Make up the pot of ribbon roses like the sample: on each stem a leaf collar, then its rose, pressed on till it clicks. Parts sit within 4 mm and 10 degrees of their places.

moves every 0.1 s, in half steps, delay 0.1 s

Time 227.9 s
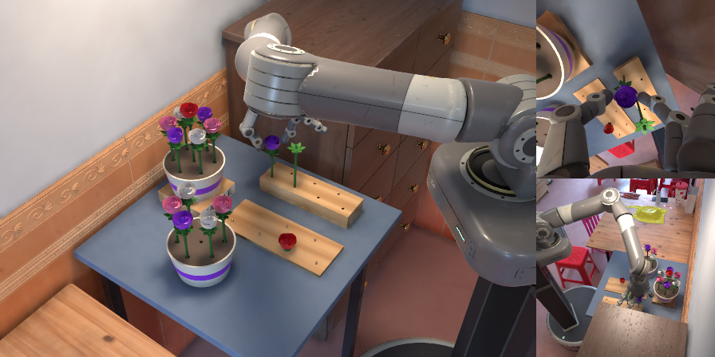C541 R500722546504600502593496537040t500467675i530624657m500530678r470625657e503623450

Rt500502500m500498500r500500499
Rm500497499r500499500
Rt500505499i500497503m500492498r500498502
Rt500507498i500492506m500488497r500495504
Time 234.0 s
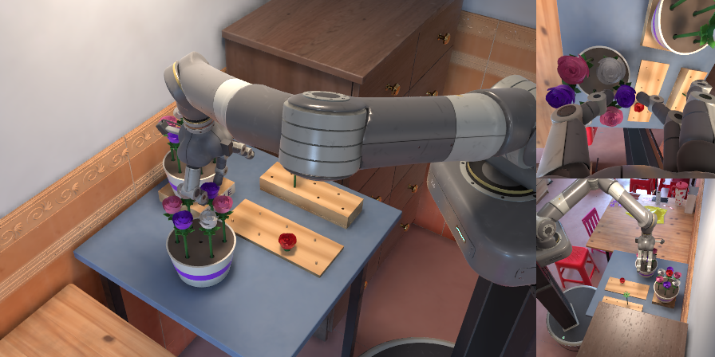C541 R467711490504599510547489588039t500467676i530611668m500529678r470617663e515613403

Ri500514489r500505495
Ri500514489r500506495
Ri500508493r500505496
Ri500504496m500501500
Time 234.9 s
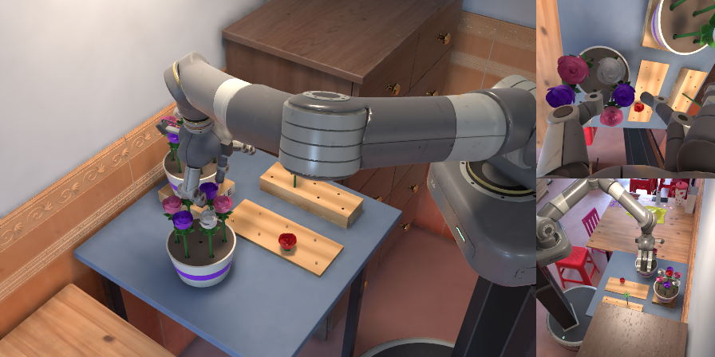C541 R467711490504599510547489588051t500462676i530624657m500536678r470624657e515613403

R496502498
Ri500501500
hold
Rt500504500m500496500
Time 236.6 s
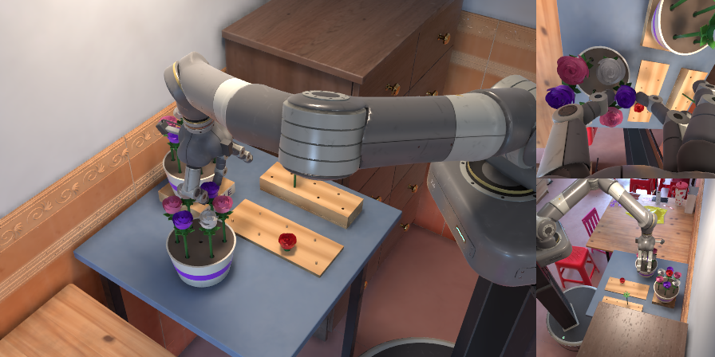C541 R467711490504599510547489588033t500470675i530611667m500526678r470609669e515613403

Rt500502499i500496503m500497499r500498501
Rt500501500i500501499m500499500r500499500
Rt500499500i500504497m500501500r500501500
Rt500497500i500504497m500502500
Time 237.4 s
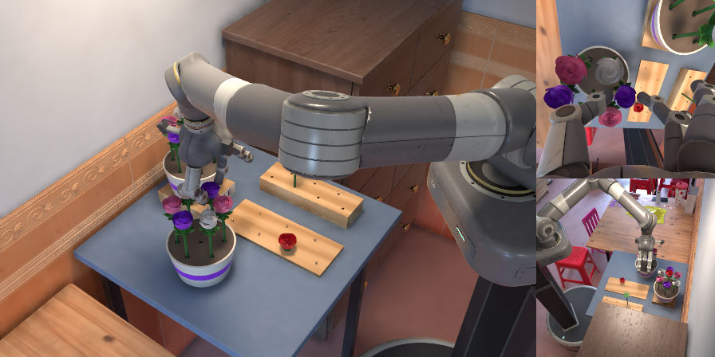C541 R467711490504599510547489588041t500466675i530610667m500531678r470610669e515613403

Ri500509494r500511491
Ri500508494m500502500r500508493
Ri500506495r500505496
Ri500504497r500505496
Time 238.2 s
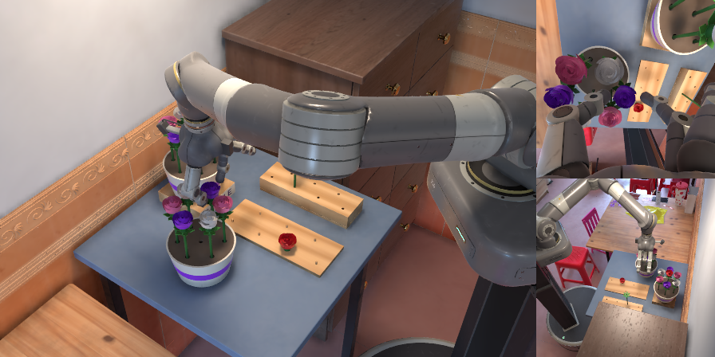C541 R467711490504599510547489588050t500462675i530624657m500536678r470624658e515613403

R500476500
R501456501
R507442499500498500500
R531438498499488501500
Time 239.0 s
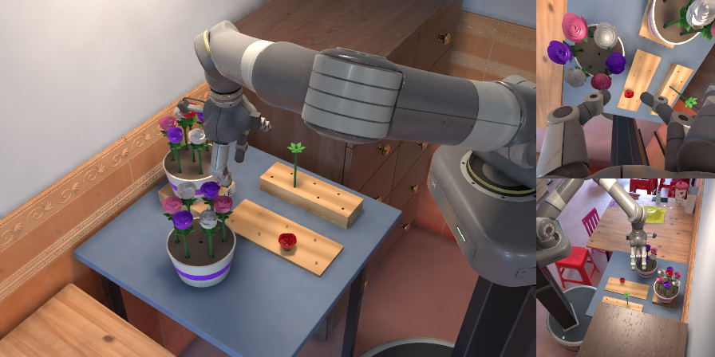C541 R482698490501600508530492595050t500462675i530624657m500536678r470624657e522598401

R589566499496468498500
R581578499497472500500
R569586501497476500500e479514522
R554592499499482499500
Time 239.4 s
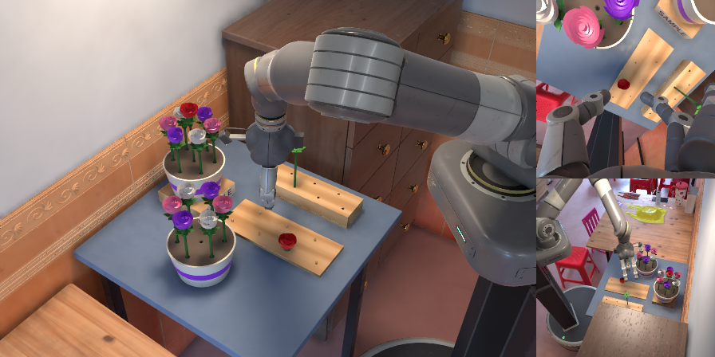C541 R501715490500600505507495600050t500462675i530624657m500536678r470624657e523593404

R538596500499486499500
R525586501
R513568502500496500500
R504546499
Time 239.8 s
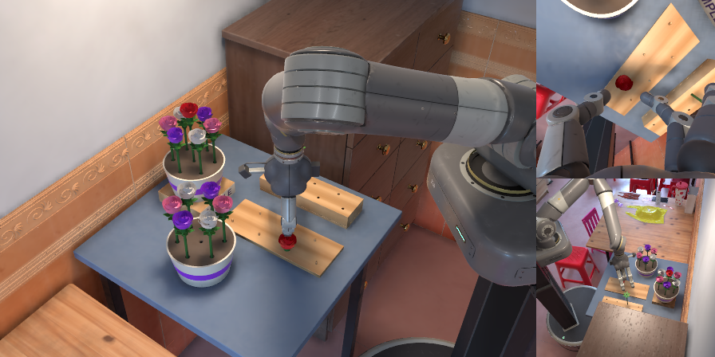C541 R509734490500600504498496600050t500462675i530624657m500536678r470624657e516602410

R501528499
R500512500
hold
hold
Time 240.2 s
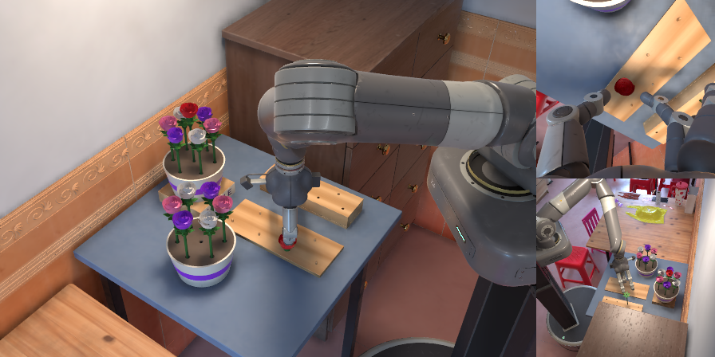C541 R509740490500600504497496600050t500462675i530624657m500536678r470624657e513607412

R500508500
R500522500e493522498
R500536500e489534500
R499544499
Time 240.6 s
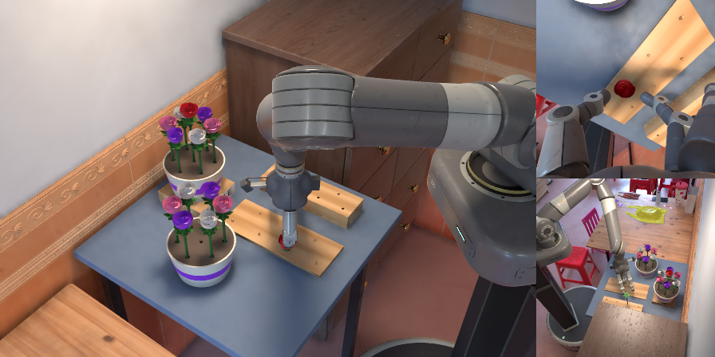C541 R509743490500600504497496600050t500462675i530624657m500536678r470624657e512609412

R500536500
R500524500
R500512500
hold
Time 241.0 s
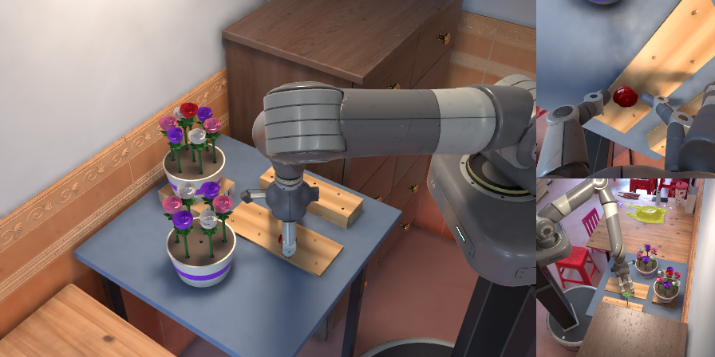C541 R509750490500600504497496600050t500462675i530624657m500536678r470624657e510616413

hold
Rt500503500m500496500
Rt500504500m500495500
Rt500504500
Rt500504500m500495500
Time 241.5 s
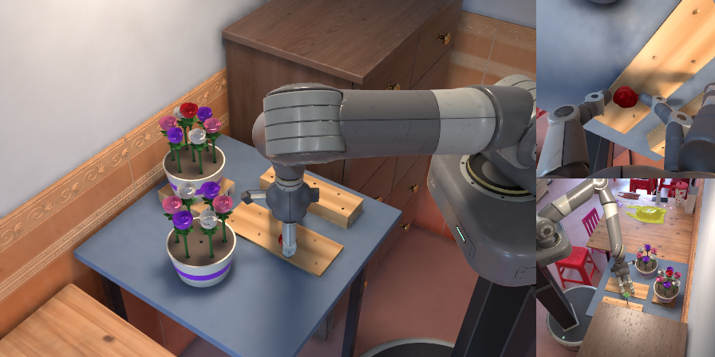C541 R509751490500600504497496600044t500465675i530624657m500532678r470624657e510616413

Rt500504500
Rt500502500i500499501m500496499r500499501
Rt500505499i500494505m500492498r500496504
Rt500507499i500493506m500488497r500493506
Rt500507498i500492506m500490497r500491507
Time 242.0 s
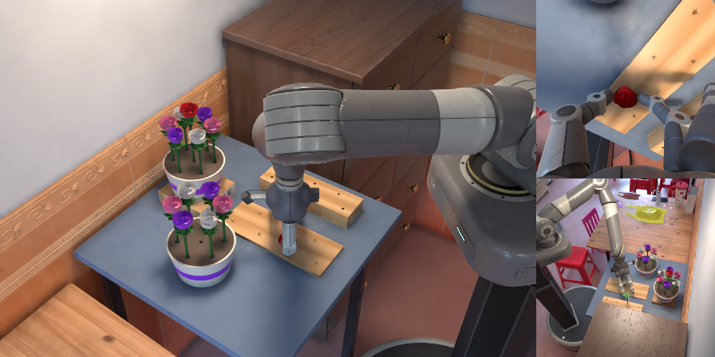C541 R509750490500600504497496600038t500467676i530623658m500529678r470624658e510616413

Rt500508498i500492506m500489497r500491507
Ri500492506r500494505
Ri500492505r500497502
Ri500492505
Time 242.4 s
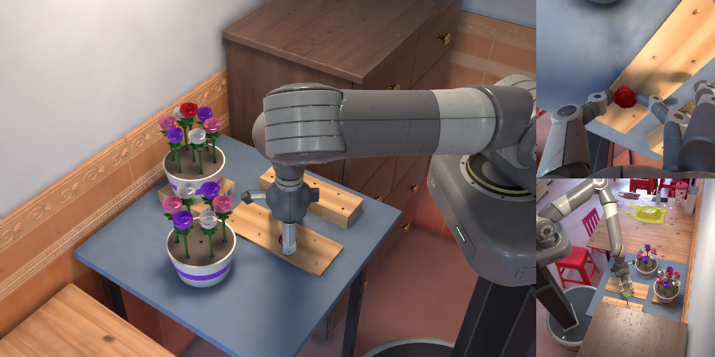C541 R509750490500600504497496600034t500469675i530613666m500527677r470610669e510616413

R500498500i500492505r500498501
R500490500i500492505m500491498r500497502
R500478500t500506499i500492504m500492498r500496502
R500458500t500505499i500494503m500494499
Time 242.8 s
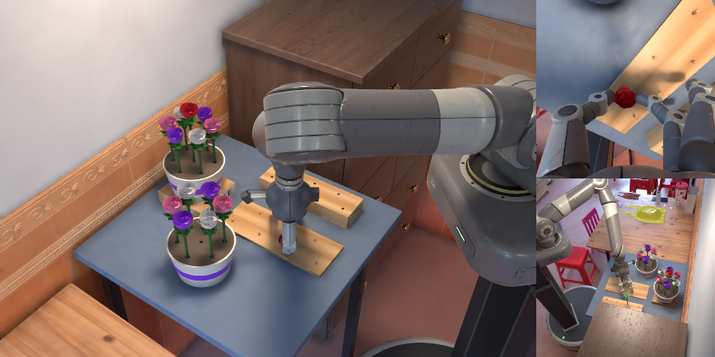C541 R509750490500600504497496600032t500470675i530603672m500525677r470607671e510616413

R499438501t500503499m500496499
R500416500t500502500i500502499m500498500e529436487
R501400501t500501500i500507496m500499500r500501499e537426484
R503394509t500500501i500510494r500504497e540424490
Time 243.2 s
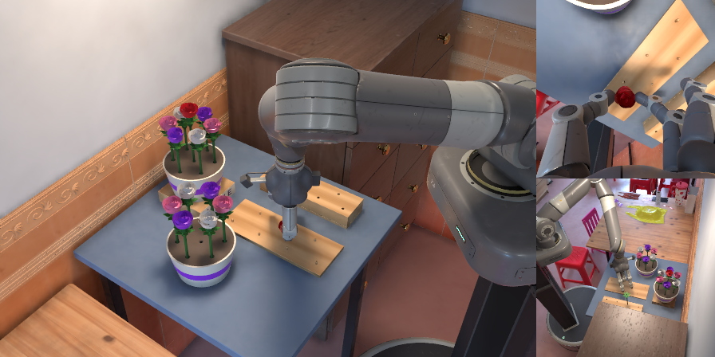C541 R509736490500600504497496600032t500471675i530598675m500526677r470604672e514605411

R503396524i500511493m500499500r500507495e535430506
R505412553i500510494m500501500r500509494e519446532
R507430581i500509494m500499500r500509494e499464558
R511452599t500502499i500507495r500507495e484482577
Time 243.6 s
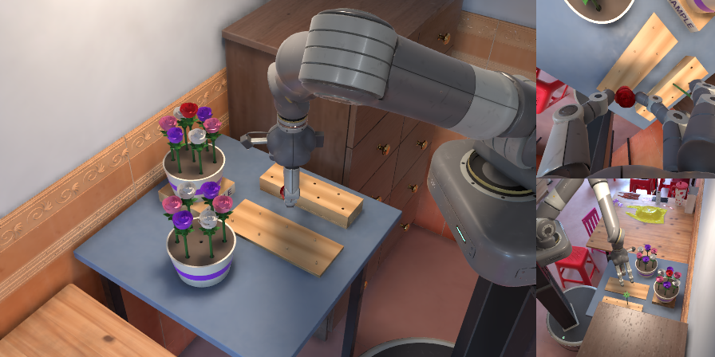C541 R510714496500600504497496600033t500470676i530610668m500526678r470610668e522589412

R513466608i500506496r500505496e477492587
R513470608r500504497e480496590
R512472601i500503498r500503498e486498584
R511478585r500503498e490502569
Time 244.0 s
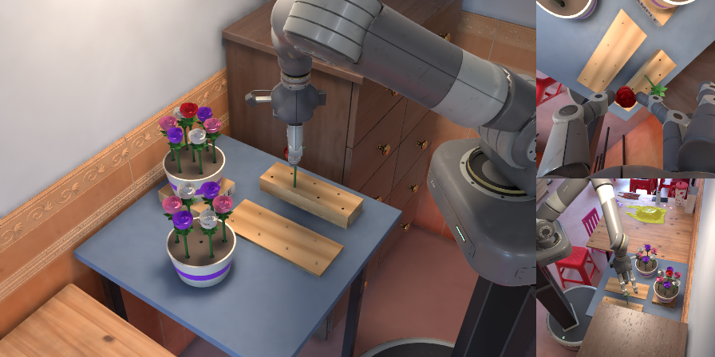C541 R512705519500600504497496600033t500471676i530619662m500527678r470618662e518586431

R509482568t500501500i500502499e494504552
R505486544
R503492527i500501499
Rr500501499
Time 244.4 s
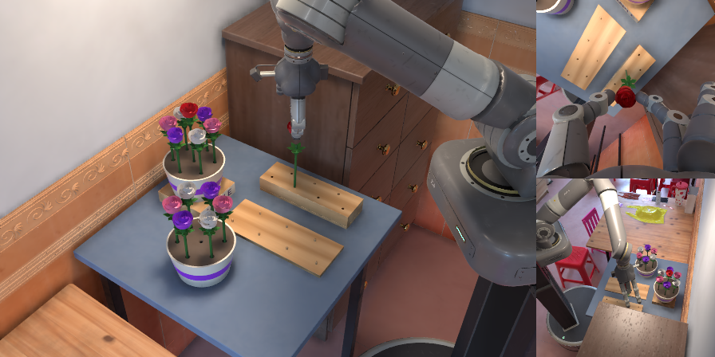C541 R514701534500600504497496600033t500470676i530621660m500527678r470621660e516586444

hold
R500498500
R500498500
R500500500
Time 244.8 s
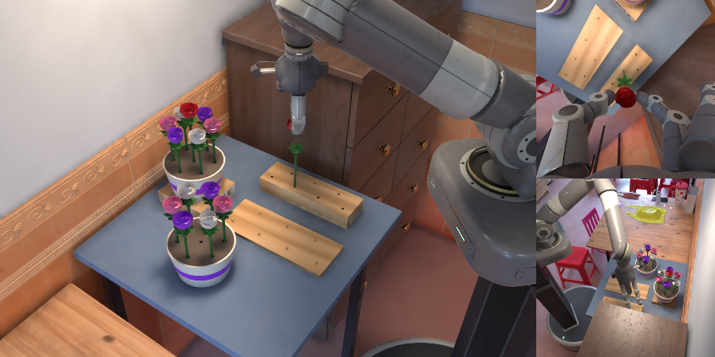C541 R514700536500600504497496600033t500470676i530621660m500527678r470621660e516587445

R500508500
R501516499
R503526500
R504534502
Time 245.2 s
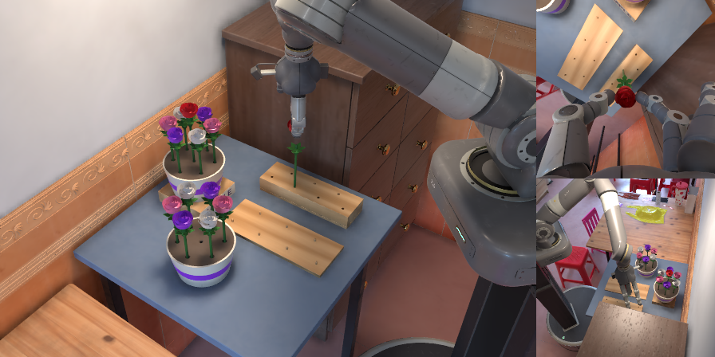C541 R514702536500600504497496600033t500470676i530621660m500527678r470622659e516587445

R504530502
R501518499
R501508499
hold
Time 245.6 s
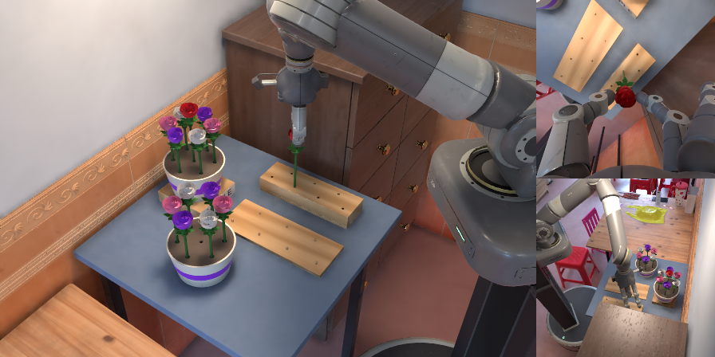C541 R515708536500600504497496600033t500470676i530621660m500527678r470622659e514590447

R500504500
R500506500
R500506500
R500506500
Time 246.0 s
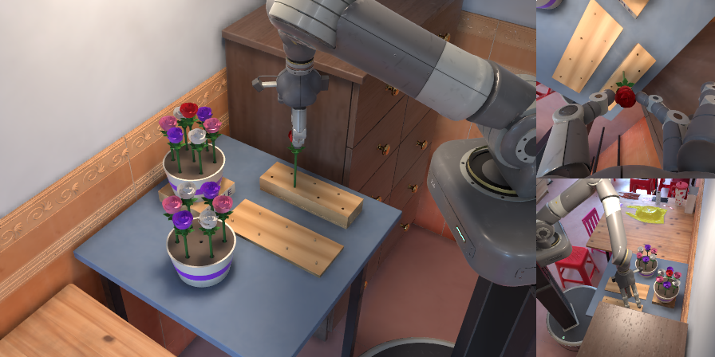C541 R515709536500600504497496600033t500470676i530621660m500527678r470622659e514591447

R500508500
hold
R499502499
hold
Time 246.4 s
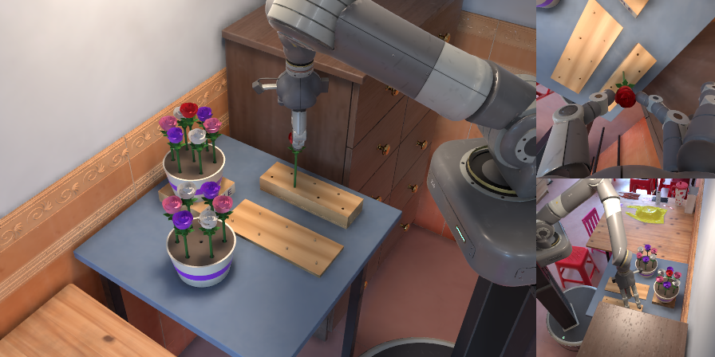C541 R515710536500600504497496600033t500470676i530621660m500527678r470622659e513591448

hold
hold
R500504500
Rt500501500m500499500
R500504500t500501500
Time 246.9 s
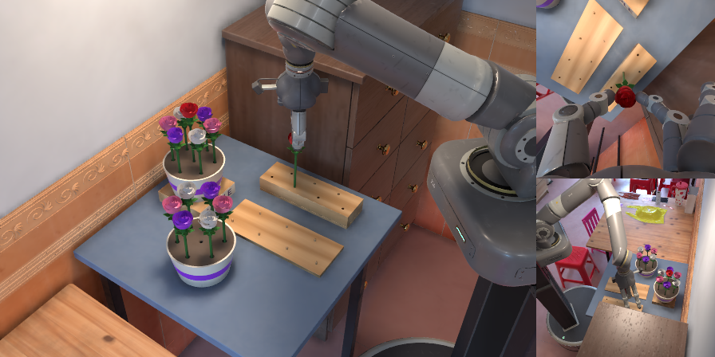C541 R515711536500600504497496600033t500470676i530621660m500527678r470622659e513592448

Rt500499500m500501500
Rt500498500m500502500
Rt500496500m500504500
Rt500495500m500505500
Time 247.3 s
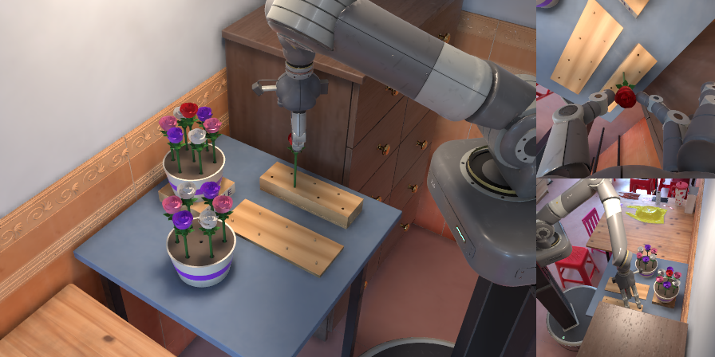C541 R515711536500600504497496600035t500470676i530621660m500528678r470622659e513592448

Rt500495500i500502499m500505500r500501499
Ri500503498r500502498
Rr500503498
Ri500501499
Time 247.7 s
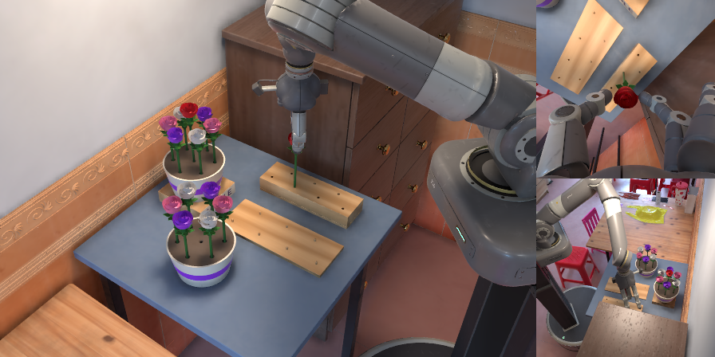C541 R515711536500600504497496600046t500464676i530623658m500533678r470622659e513592448

R500496500i500501499
R500486500i500502498
R500474500t500504500m500497500
R500468500t500503499i500501499m500495499r500499501e507488490
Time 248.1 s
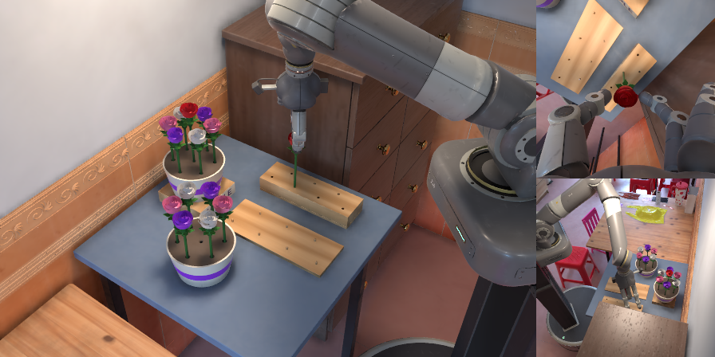C541 R515710536500600504497496600047t500464676i530623659m500534678r470625657e513591448

R500470500t500503500i500502498m500497500r500500499
R500482500t500503499i500502498m500496499r500499500
Rt500499500i500503497m500499500r500501499
Rt500501500i500504496m500501500r500503497
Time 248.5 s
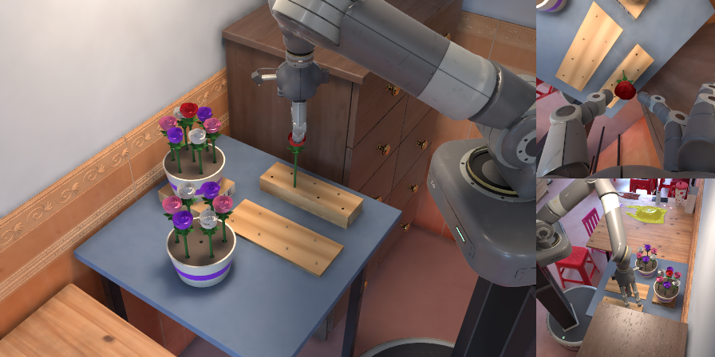C541 R515704536500600504497496600040t500467676i530622660m500530678r470622660e515588446

Rt500503500i500503497m500497500
Rt500511500m500489500
Rt500511500
Rt500504500m500498500
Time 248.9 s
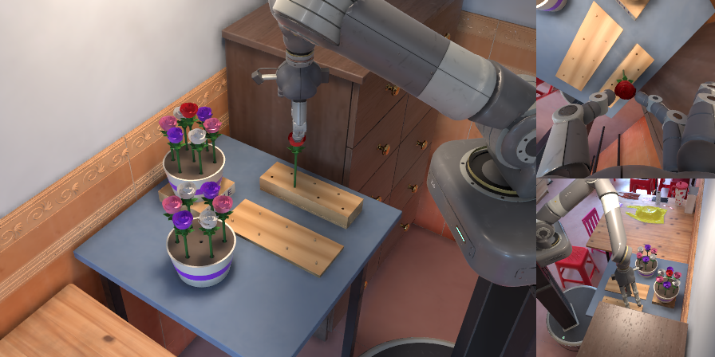C541 R515704536500600504497496600028t500473675i530621661m500524678r470620661e515588446

Rt500503499i500503497m500495498r500503497
Rt500502500i500504496m500497500r500504496
Rt500501500m500498500
Rt500503500i500502498m500495499r500503498
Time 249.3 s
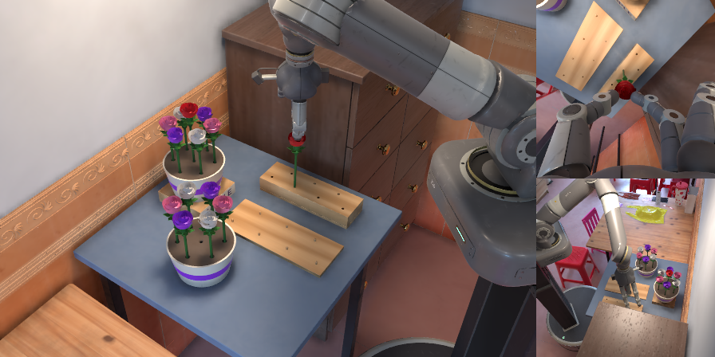C541 R515704536500600504497496600018t500477675i530620661m500518677r470619662e515588446

Rt500502501i500505495m500499501r500505495
Rt500501500i500505495m500499500
Rt500504499i500504497m500495499r500499500
Rt500501500i500506495m500499500r500502499
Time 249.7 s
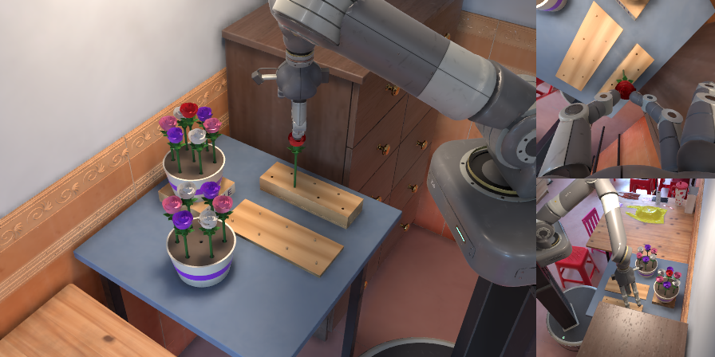C541 R515704536500600504497496600014t500479675i530619662m500517677r470623658e515588446

R500502500t500503499i500503497m500495498r500499501
R500506500t500500501i500503497m500503501r500502498
R500510500
R500512500
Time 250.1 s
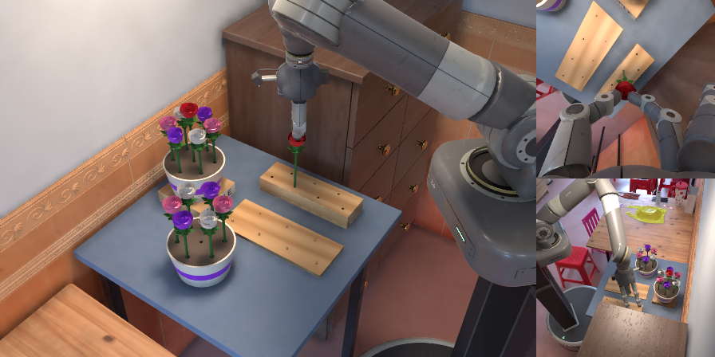C541 R515705536500600504497496600010t500481675i530623658m500515677r470623658e515589446

R500510500m500502501
R500510500
R500512500
R500514500
